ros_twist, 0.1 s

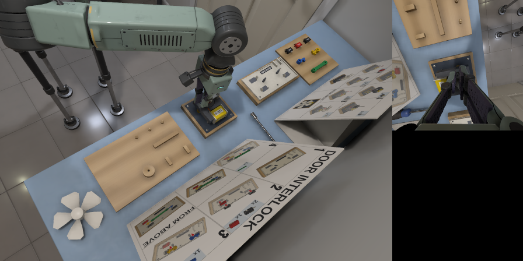R 703 347 85, 0 0 -100, -100 1 0, 6. Camera 979 96 642, -32 31 -90, 42 89 16

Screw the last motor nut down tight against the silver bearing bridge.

twist: {linear: {x: 0.000, y: 0.000, z: 0.000}, angular: {x: 0.00, y: 0.00, z: 0.00}}
gripper: {position: 0.021}
